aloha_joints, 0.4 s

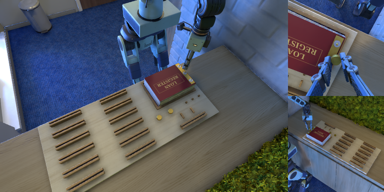R joints -34 17 -38 129 16 38 125, 392 -6 129, 1 -1 -100, -62 78 -1, 23. Torso joints 389. Base. Camera 716 -445 687, -41 26 -87, 49 87 3
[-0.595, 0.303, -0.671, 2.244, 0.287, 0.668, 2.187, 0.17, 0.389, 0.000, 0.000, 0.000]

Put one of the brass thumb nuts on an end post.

[-0.592, 0.304, -0.655, 2.260, 0.299, 0.658, 2.166, 0.00, 0.389, 0.000, 0.000, 0.000]
